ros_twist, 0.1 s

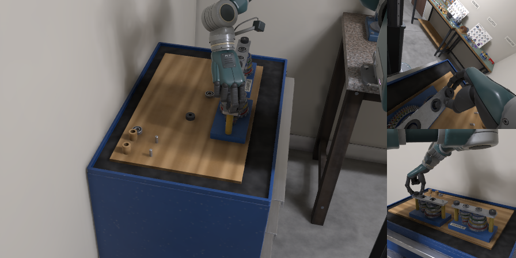R 421 -48 124, -2 1 -100, -42 91 2, 27, tips 15 26 124, 24 68 125, 6 68 125, -10 40 64, -22 39 58. Base. Camera 333 950 831, 14 -77 -62, -98 -21 3

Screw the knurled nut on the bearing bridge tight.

twist: {linear: {x: 0.005, y: 0.004, z: 0.003}, angular: {x: 0.01, y: 0.01, z: 2.01}}
gripper: {position: 0.027}
thumb: {thumb_x: 0.000, thumb_y: 0.000, thumb_z: 0.000}
index: {index_x: 0.000, index_y: 0.000, index_z: 0.000}
middle: {middle_x: 0.000, middle_y: 0.000, middle_z: 0.000}
ring: {ring_x: 0.000, ring_y: 0.000, ring_z: 0.000}
little: {little_x: 0.000, little_y: 0.000, little_z: 0.000}
cmd_vel: {linear: {x: 0.000, y: 0.000}, angular: {z: 0.00}}
